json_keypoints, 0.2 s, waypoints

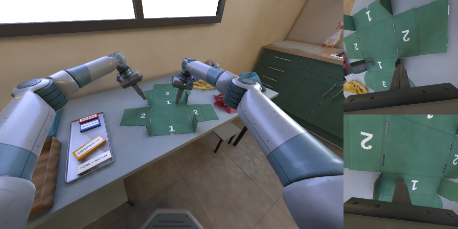R 796 -35 15, -2 24 -97, -10 97 24, 0. L 772 182 67, 4 -41 -91, -9 91 -41, 0. Base. Head 0 43. Camera 137 1 505, 73 0 -68, 0 -100 0
{"right": {"points": [797.9, -64.0, 131.7, 796.5, -45.0, 12.8, 794.6, -25.7, 17.6]}, "left": {"points": [767.6, 231.0, 176.4, 771.4, 191.2, 62.8, 773.2, 173.1, 71.0]}, "base": [0.0, 0.0, 0.000], "head": [0.001, 0.749]}

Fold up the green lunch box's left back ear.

{"right": {"points": [797.9, -64.0, 120.9, 796.5, -46.6, 1.6, 794.2, -23.8, 7.3]}, "left": {"points": [771.5, 189.7, 171.1, 775.2, 154.8, 55.6, 777.6, 132.0, 65.3]}, "base": [0.0, 0.2, 0.001]}
